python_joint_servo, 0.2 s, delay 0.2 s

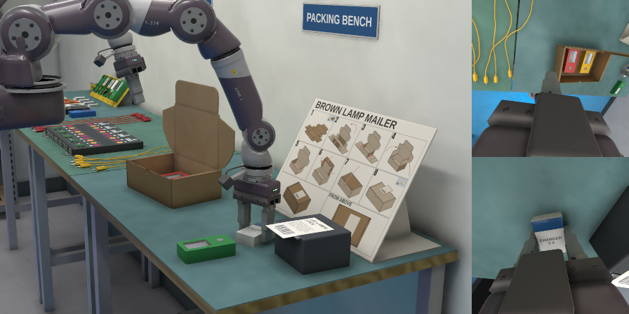R joints 28 77 5 75 0 24 -44, 461 -401 18, -1 1 -100, 27 -96 -1, 52. L joints 11 36 15 100 37 28 -45, 492 208 225, 16 -26 -95, -3 -97 26, 0. Torso joints 830. Base. Camera -366 -1501 546, 56 79 -25, 82 -57 0
right.servo_j([0.488, 1.342, 0.082, 1.318, 0.001, 0.412, -0.762])
right.gripper.move(0.052)
left.servo_j([0.194, 0.621, 0.261, 1.743, 0.654, 0.490, -0.785])
left.gripper.move(0.000)
torso.move(0.830)
base.move(0.000, 0.000, 0.000)

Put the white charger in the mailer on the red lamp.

right.servo_j([0.490, 1.340, 0.084, 1.320, -0.001, 0.405, -0.762])
right.gripper.move(0.047)
